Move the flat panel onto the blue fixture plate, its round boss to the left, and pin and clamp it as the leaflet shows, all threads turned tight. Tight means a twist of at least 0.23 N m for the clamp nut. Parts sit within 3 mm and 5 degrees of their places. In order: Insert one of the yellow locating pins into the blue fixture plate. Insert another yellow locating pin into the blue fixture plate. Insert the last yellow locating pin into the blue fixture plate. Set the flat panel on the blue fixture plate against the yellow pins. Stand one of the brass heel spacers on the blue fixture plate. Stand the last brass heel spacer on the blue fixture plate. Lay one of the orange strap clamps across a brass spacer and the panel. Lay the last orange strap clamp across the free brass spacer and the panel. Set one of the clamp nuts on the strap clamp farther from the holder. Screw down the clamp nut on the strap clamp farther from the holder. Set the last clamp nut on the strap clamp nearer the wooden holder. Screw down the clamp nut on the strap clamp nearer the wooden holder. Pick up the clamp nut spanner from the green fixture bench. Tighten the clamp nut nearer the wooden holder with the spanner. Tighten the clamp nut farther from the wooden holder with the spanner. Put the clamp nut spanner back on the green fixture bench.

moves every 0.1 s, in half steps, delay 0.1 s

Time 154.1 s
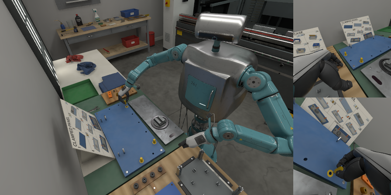C541 R450693471501600501407501463006t515535624i525557625m506555625e510644543 L544673362478586545590500544036t515488624i515418625m506456574e647650337

hold
R505506499498500503500
R510512494499500506500
R510518494499500506500
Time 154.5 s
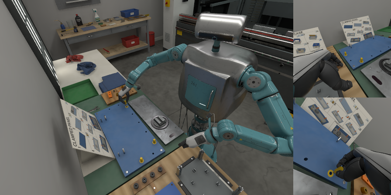C541 R450694471499600500407499463006t515535624i525557625m506555625e511644543 L544673362478586545590500544036t515488624i515418625m506456574e647650337

R507522497
R503524499499500502500
R500522500
R500520500
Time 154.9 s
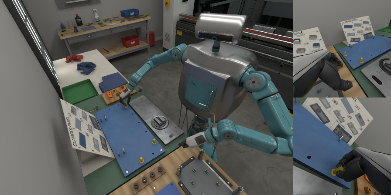C541 R451698470497600499407497463006t515535624i525557625m506555625e513647543 L544673362478586545590500544036t515488624i515418625m506456574e647650337

R500514500
R500508500
hold
hold
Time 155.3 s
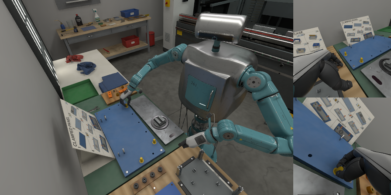C541 R451701470497600499407496463006t515535624i525557625m506555625e514648543 L545673362478586545590500544036t515488624i515418625m506456574e647650337

Rt501516495i497491497m500493497
Rt500503499i499504501m500491491
Rt499484503i496526503m499486475
Rt498465502i494540501m500487460
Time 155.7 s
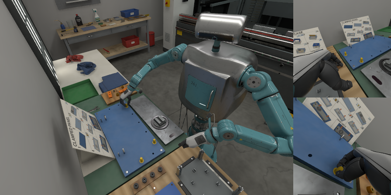C541 R451701471497600499407497463007t515534624i524560626m506553621e514648543 L545673362478586545590500544036t515488624i515418625m506456574e647650337

Rt500460500i494536498m500496461
Rt502471497i495524495m501502476
Rt501482496i496511496
Rm501501496
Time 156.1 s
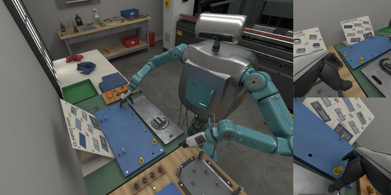C541 R451701471497600499407497463063t515494625i517602625m506543576e514649543 L545673362478586545590500544036t515488624i515418625m506456574e647650337

Ri499503499
Rm500500499
Re512520491
Re527544481
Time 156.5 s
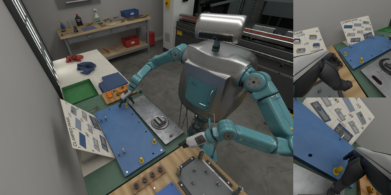C541 R451701470497600499407497463072t515488623i515605624m506544574e515650542 L544673362478586545590500544036t515488624i515418625m506456574e647649337

Re536558475
R500500500e537560469
Re537560461
Re538558455
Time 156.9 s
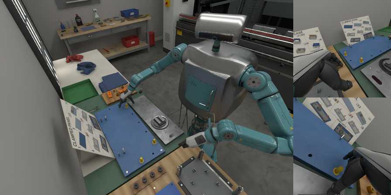C541 R451701470497600499407497463072t515487623i515606624m506544574e522662536 L544673362478586545590500544036t515488624i515418625m506456574e647649337

Re536554452
R500500500e525536461
hold
hold
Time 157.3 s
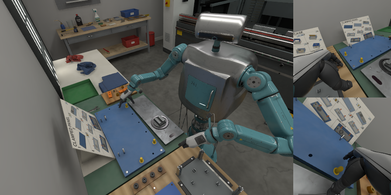C541 R451701470497600499407497463072t515487623i515606624m506544574e527669529 L544673362478586545590500544036t515488624i515418625m506456574e647649337

hold
hold
R500488500 L498504508498502499500
R500476500t501503501i500498501 L496512519
R502462501t500508502i499492502 L495526536498504499500
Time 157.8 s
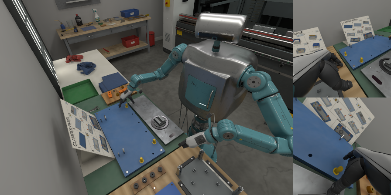C541 R451700470497600499407497463072t515487623i515606624m506544574e527669529 L544673363478587545590500544036t515488624i515418625m506456574e647650337

R505454508497498498500t500511501i500489501 L497542552498508499500
R516462533490496494500t500513501i500488501 L500558563496512500500
R530478560483492490500t500511500i500489500 L505568570494514499500
R546498588471488483500t500511500i500489500 L511566567494514499500
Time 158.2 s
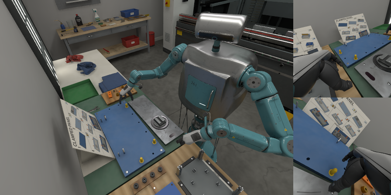C541 R453692473498600496408497462055t515499625i515594625m506544574e526667532 L544681372481588544592500539036t515488624i515418625m506456574e645656341

R553512606462484477500t500501500i500499500e589484562 L516560556495512497500
R552522608460484476500t500507500i500493500m500500499e581488544 L515552541497508498500
R546526595466484480500t500503500i500497500m500500501 L512542530498504499500
R537528575473488484500t500503500m500500501 L509530517498502499500
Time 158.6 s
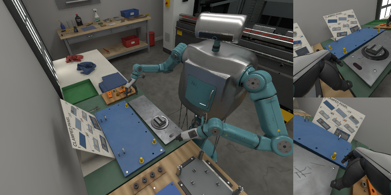C541 R465694495516594470413499451040t515508625i515584626m506544574e545663545 L547695385486589542595500531036t515488624i515418625m506456574e646663349

R527528556482492487500i500498500 L504518509498502499500
R519524535491496492500t500507499i500491499m500500498 L502510504
R510518518496498495500t500499500i500501500m500500499
R505510508t500500499i500503500
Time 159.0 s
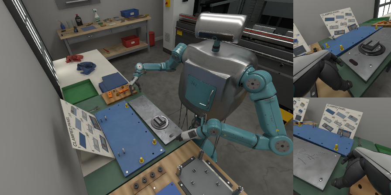C541 R470699504524589461415500447035t515511625i515579625m506544574e548663546 L548699387487590542595500530036t515488624i515418625m506456574e646664350

Rt500498500m500500501
hold
hold
hold
R504508493 L500504504
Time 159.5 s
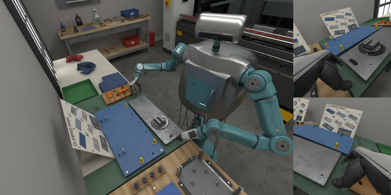C541 R471700505525588460415500447037t515511624i515582625m506544574e549663546 L548699387487590542595500530036t515488624i515418625m506456574e647664350

R508518486 L498510511
R509532485 L497522517
R507540488500498500500 L496532519
R504536493 L496536514
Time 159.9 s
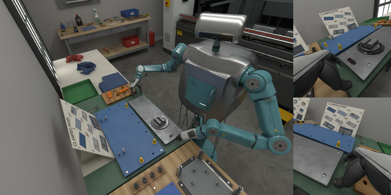C541 R472705503525588460415500447037t515511624i515582625m506544574e550664545 L547702389487590542595500530036t515488624i515418625m506456574e646665351

R499524497 L499534506
R500512500 L499524502
R500504500 L499514502
R506504494 L496508507
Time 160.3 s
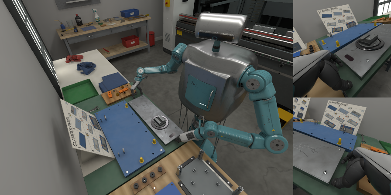C541 R473708502525588460416500446038t516511624i515582625m506544574e550666543 L547708390487590542595500530036t515488624i515418625m506456574e646668355

R511504486t499501500 L490502513
R514504480 L486502520
R516504477 L487502522
R517506475 L487504525
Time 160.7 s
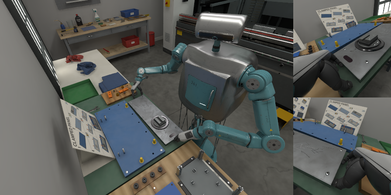C541 R474708501525589461416500446037t511511624i513582625m506544574e551666543 L545708392487590541595500531035t515489624i513421624m506456574e644669356

R518508474t506501501 L488504528i502496501
R518508474t508501501 L490504529i503494502
Rt509501501i503500500 Lt500499501i503492502
Rt511501501i504500500 Li503491502
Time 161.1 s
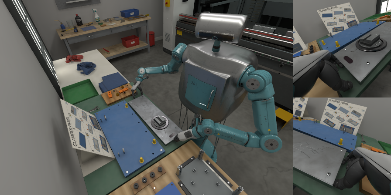C541 R474708500524590463415501448037t509511624i513583625m506544574e552666543 L544708392486591539594500533034t515489624i514424625m506457574e643671358

Rt512501501 Li504489501
Rt514501501i505499501 Li504488501
R515506474t515501501 L493502528i505487501
R517500475t516501501 L493496528i506486501
R517488475492496498500t517501501i506499501 L491484527t500500499i506485501
R515472474t518500501 L489468526i507485501
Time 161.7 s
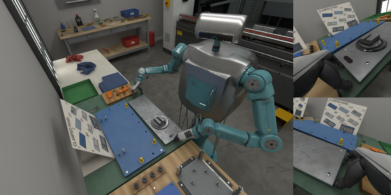C541 R474708500524590463415501448037t509512624i513583625m506544574e553666543 L545708392487591538594500534034t515489625i513422625m506457574e643671358

R513452475t519500500i507498501 L486446527i508488500
R511438474t519500500i507497501 L482426526508512507500t500501500i509496500
R501434470t520500500i508497501 L473420521i510500500
R488434462492496498500 L459422515i511503501
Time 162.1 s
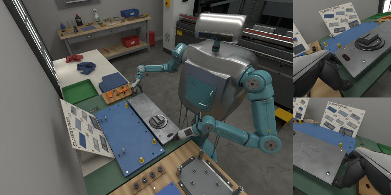C541 R474699500523590462414501448037t512511624i513583625m506544574e552664545 L544700391488592538593498535041t515488624i511408625m506456574e641670356

R473442451492498498500t519501499i508498501 L445434507508516507500i511505502
R461456444t520502499i509499501 L433448500i511506502
R454472440 L428462496507518509500i512508502
R451484438 L422470493i512507501
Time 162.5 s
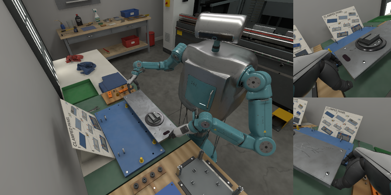C541 R466688495523590462414500449038t513510624i514581625m506544574e542661547 L535689386488592538593497536040t515489624i512411625m506456574e630668352

R449492437t521503499 L420478494i512507501
R449496437494498499500i509499500 L419484496
R449500437t521504499 L420490497508518510500i512503501
R450504435i508500500 L420494497i512502501
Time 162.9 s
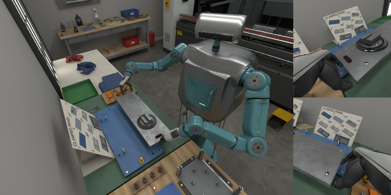C541 R452686488523590462414501449038t513510624i515581625m506544574e527659543 L521687377488592538594498535036t515489624i513419625m506456574e617665350

R453508437492498498500t522505499 L422494498i513501501
R457508439 L426494503
R464508444i508499501 L432496508i514499501
R471508448t523505499 L439496513507514509500
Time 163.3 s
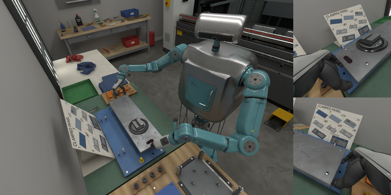C541 R439688480524590462414501449038t514510624i516582625m506544574e515657535 L507689369489591539594497533035t515489624i513420625m506456574e607662350

R480508451 L449494516i515499500
R488508453i507499501 L457492521i515499500
R497506459t522505499 L465492528i516499501
R503504464492500498500i506499501 L472490532
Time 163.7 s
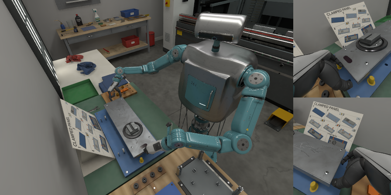C541 R431690476523590462414501449038t515510624i516582625m506544574e508656529 L499691364489591539594497533036t515489624i513419625m506456574e599659351

R508502467 L479488536i516499501
Rt522506499 Li516500501
hold
hold
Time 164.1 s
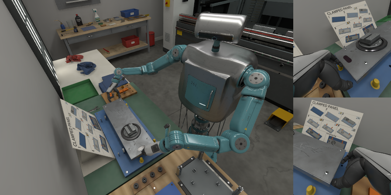C541 R430691474523590462413501450038t515510624i516582626m506544574e507655527 L497692363489591539594497533037t515489624i513417625m506456574e598659351

Ri505500500
Rt507505500i501498500 Li516501501
Rt502508500i500494500m500500497
Rt502509499i501492499 Li516502501
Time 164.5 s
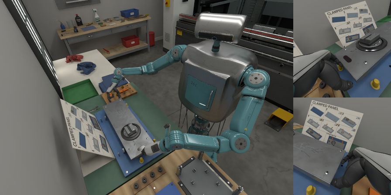C541 R430690474523590462414501450038t514510624i515583626m506544574e507656527 L497692363489591539594498533037t515489624i513417625m506456574e598659351

Rt505507500m500500497
Rm500500497
R517506475494494499500i503491500m500500497 L487490537i514496501
R517514475t508502501i503493501m500500497 L487498537i512493502
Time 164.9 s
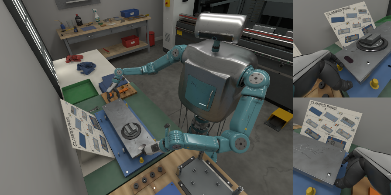C541 R429690474522590461412501452035t506515623i512585625m506544570e507656527 L497692363489591539595498532033t515489624i518425625m506456574e598659351

R518526474t509500501i503494501m500500497 L486510538i512490502
R518534474t509499501i503494500m500500499 L487520537i510486501
R518538474t510498501i503494500m500500501 L489524538i510484501
R518534474i503495500m500500503 L489520538i509482500
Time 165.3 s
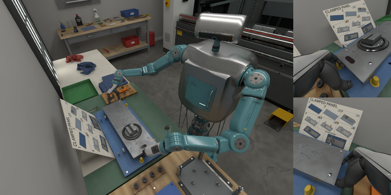C541 R429695474522590462412501452034t506516623i512585625m506544567e508657526 L497696363489591539595498531032t515489624i519427626m506456574e598660353

R521528473t510497501 L489514538i509482500
R525524473m500500503 L491508539i509481500
R527518474t509497501 L494502538
R530512473i503495501 L499500537i510485500
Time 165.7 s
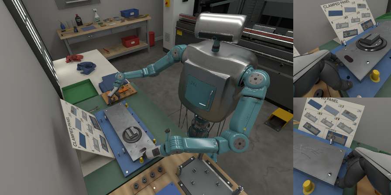C541 R430702474521590461412500453035t506515623i512586625m506544571e509659525 L498703364489591539595498532036t515489624i516419626m506456574e600662354

R531510472493490496500t509497501m500500501 L499500537
R530510473 L500502535
R524510479t509500501i504490500 L501500526
R518510485t509504501i504486500m500500497 L501500517i511494500e500494493
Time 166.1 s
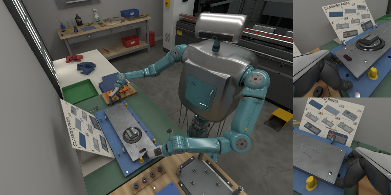C541 R432702475520590461412499453035t507516623i512588625m506544572e511660526 L500703364487591539595500532040t515489624i515412625m506456574e602663354

R512510491t508507500i504483500 L501500510i510497500
R508508495t508506500i504485500m500500497 L502498504i509500500
R505506499498494496500t506503500i503489500m500500497 L503496502503510502500i508503501
R503504499t504498500i502496500m500500497 L505496499i506505501
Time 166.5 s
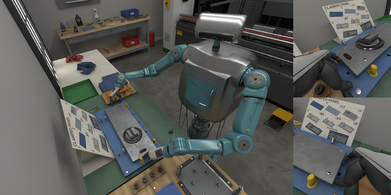C541 R432703475522589460413500451028t511519624i513580625m506544569e510660526 L501703363487590541595500530042t515489624i518408625m506456574e603662352

R502502501t504496500i502500500 L507496497i503506501
R501502503t503495501i502501500 L507498497i501506500
R499500506i501502500m500500502 L505498496i499505500
R495500509t501496501m500500503 Li495503500
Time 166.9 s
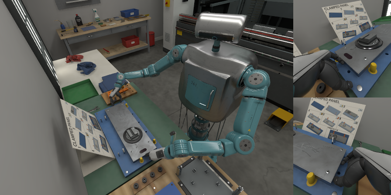C541 R432703476524588460414500449029t514517624i515578625m506544566e510660525 L502703362488590542596500527039t515489624i523414626m506456574e604662351

R496500507m500500503 Li494502500
Rt500496500i500503500m500500506
Li497501499
Rt500496500m500500504
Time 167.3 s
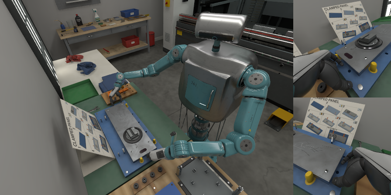C541 R431703477524588460414500449034t516513625i515580625m506544570e509659525 L503703362488590542596500527037t515489624i517417626m506456574e604662351

Rt500498500
R498500499t499500500 L493500503
R493500496t500501500 L487502506
R496500491 L481504512
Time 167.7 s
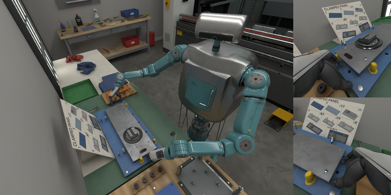C541 R431703477524588460414500449037t515510624i515582625m506544574e509659525 L502703362488590542596500527037t515489624i515418625m506456574e604662351

R506500482499502502500 L483502518
R512500479 L486500520
R512502479500500500500 L488500521
R513502478i501500501 L490502524i502497501
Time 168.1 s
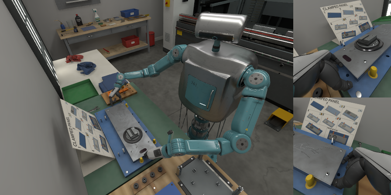C541 R431703475522589460413499450037t511511624i514582625m506544574e509660525 L499703364488590541596500528036t515489624i513420624m506456574e601662353

R515504479t506500500 L496502526503502499500
R517504480497496498500t507500500i503500501 L503502530i503494501
R517506480t509499501 L506502529504504500500i503494501
R517506480t510499501i504499501 L504502528i504495501
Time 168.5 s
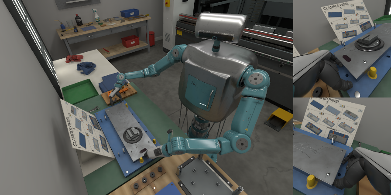C541 R432703475521589461413499451036t510513624i513583625m506544574e510660526 L500703365487591540595500530037t515489624i513418625m506456574e601662353

Rt511498501 Li505498501
R514506480t512497501i505498501 L498502522
R511506486t513497500 L498502520i506500501
R508506491496494495500t514497500i506497500 L501502514i507501501
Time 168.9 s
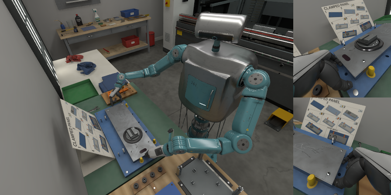C541 R432703475521589461413499451036t510513624i513584626m506544574e511660526 L501703365487591540595500531038t515489624i512415625m506456574e603663353

R505506496t514496500i506497500 L505502508i507502501
R504504498t513496501 L506502501i507503501
R503502499t512497500 L508500498i506504501
R503502499t511497500i503496500 L509500496i505505501
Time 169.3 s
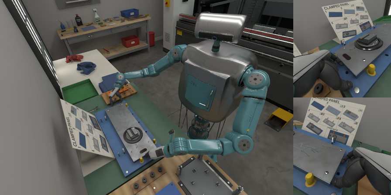C541 R431703476523589460414500449037t516512624i517583625m506544574e510660525 L502703364487590542595500530039t515489624i516415626m506456574e604663352

R502500501t509497500 L510500494
R499500502i500498500 L506500494i502503500
R497500505t506498500i498501500 L503500495i499501500
R496500507t503499500i496502500 Li496499499
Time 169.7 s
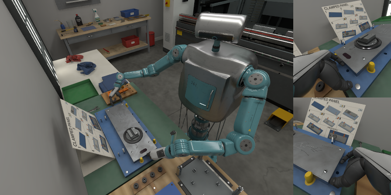C541 R431703477524588460414500448037t521510625i519580625m506544574e509659525 L503703363488590542596500528036t515489624i520419626m506456574e605663352

Ri497502500
Rt496501500 Li496499499
Rt492502500 Li498499500
hold
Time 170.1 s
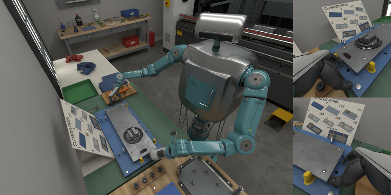C541 R431703478524588460414500449038t521510625i515582625m506544574e508659525 L503703363488590542596500528037t515489624i516418625m506456574e605663351

L499500502
R503500495 L497500505
R506500490t499500500 L494500510
R509500485 L493500516499498502500
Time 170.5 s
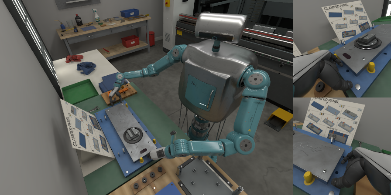C541 R431703477524588460414500449037t516511624i515582625m506544574e509659525 L503703363488590542596500528037t515489624i515417626m506456574e605663352

R510500483500498500500 L492500521
R513500482 L492500525
R514502480 L494502529500500500500
R515502483498496499500t503500500 L498502534i503499500
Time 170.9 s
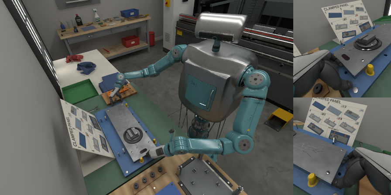C541 R432703475524589461414500449037t512511624i513583625m506544574e510660525 L502703365486590540595501531036t515489624i513419625m506456574e604663353

Rt505500500 L502502536504504500500
R514504485 L504502537504504500500i504500501
R514504485497494498500t507498501i504498501 L505502535
L501502533i505502501
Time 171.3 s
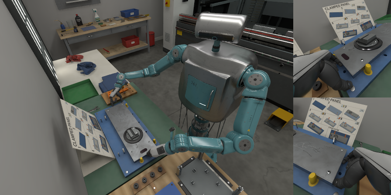C541 R433703475523589461414500449036t511513624i512585625m506544574e510660526 L504703367485591539594501534039t515489624i512414625m506456574e606665354

Rt508497501i505496501 Li506504501
R511504486497494498500t509497500 L497502524i506505501
R509504489t510496500i506495500 L501502522i507506501
R506504494t510496500 L505502515i507507501
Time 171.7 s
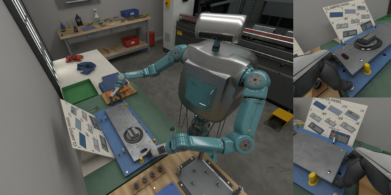C541 R433703475523589462415500448036t512513624i513585625m506544574e510660526 L504703367485591539594501534039t515489624i512414625m506456574e607665354

R503504499t510496500i506495500 L508502507i508507501
R502502501t509496500i505494500 L508500502i507508500
R502500501t508497500 L510500499t500495500i502506500
R502500501 L509500496t499500500i499500500
